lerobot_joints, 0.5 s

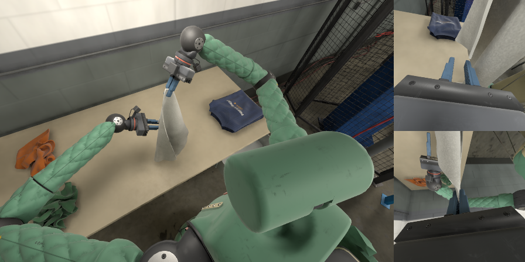R joints 77 40 -50 122 113 -87 160, 580 -33 1327, -16 59 -79, -97 -26 0, 3. L joints 70 48 -82 114 130 -44 -64, 642 -5 1063, -22 -89 -41, -97 24 0, 25. Torso joints 750. Base. Camera 113 201 1828, 43 -38 -82, -56 -83 9
{"right_j1.pos": 77.2, "right_j2.pos": 39.6, "right_j3.pos": -49.8, "right_j4.pos": 121.9, "right_j5.pos": 112.6, "right_j6.pos": -87.0, "right_j7.pos": 159.6, "right_grip.pos": 3, "left_j1.pos": 69.7, "left_j2.pos": 47.8, "left_j3.pos": -81.5, "left_j4.pos": 114.2, "left_j5.pos": 129.6, "left_j6.pos": -44.1, "left_j7.pos": -63.8, "left_grip.pos": 22, "t1.pos": 749.8, "forward.pos": 0.0, "left.pos": 0.0, "turn_left.pos": 0.0}

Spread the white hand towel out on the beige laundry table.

{"right_j1.pos": 77.2, "right_j2.pos": 39.6, "right_j3.pos": -49.8, "right_j4.pos": 121.9, "right_j5.pos": 112.6, "right_j6.pos": -87.0, "right_j7.pos": 159.8, "right_grip.pos": 1, "left_j1.pos": 69.7, "left_j2.pos": 47.9, "left_j3.pos": -81.5, "left_j4.pos": 114.3, "left_j5.pos": 129.6, "left_j6.pos": -44.1, "left_j7.pos": -63.8, "left_grip.pos": 36, "t1.pos": 749.8, "forward.pos": 0.0, "left.pos": 0.0, "turn_left.pos": 0.0}
